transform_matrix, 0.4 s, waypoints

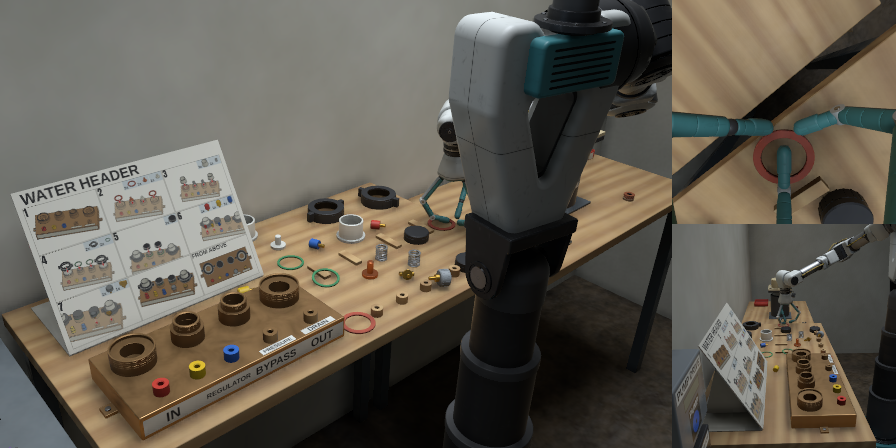R 527 -368 -13, -4 -6 -100, -51 86 -3, 24, tips 0 -19 168, 15 9 167, -16 9 168. Base. Camera -590 666 787, 75 -46 -47, -52 -85 1
matrix: -0.860 -0.508 -0.040 0.527 -0.505 0.861 -0.061 -0.368 0.065 -0.032 -0.997 -0.013; gripper: 0.024; thumb: 0.000 -0.019 0.168; index: 0.015 0.009 0.167; middle: -0.016 0.009 0.168
base: 0.000 0.000 0.000

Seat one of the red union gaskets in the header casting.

matrix: -0.861 -0.508 -0.038 0.527 -0.505 0.861 -0.061 -0.367 0.064 -0.033 -0.997 -0.025; thumb: 0.000 -0.018 0.167; index: 0.016 0.009 0.168
